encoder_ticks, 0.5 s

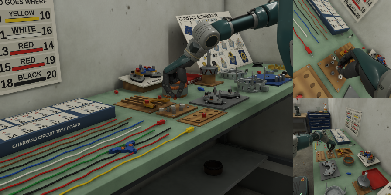R joints 86 52 -102 111 54 -50 51, 543 -104 57, -1 0 -100, 92 40 -1, 5, tips 15 36 124, 24 54 125, 7 58 125, -10 42 56, -22 42 51. Torso joints 710. Base. Camera -178 815 368, 66 -71 -27, -74 -67 -4
3022,2635,889,3315,2659,1478,2626,5,15,36,124,24,54,125,7,58,125,-10,42,56,-22,42,51,710,0,0,2048

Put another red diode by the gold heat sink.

3022,2473,898,3043,2730,1507,2582,0,15,46,120,23,49,123,5,51,122,-10,43,56,-21,41,51,712,0,0,2048
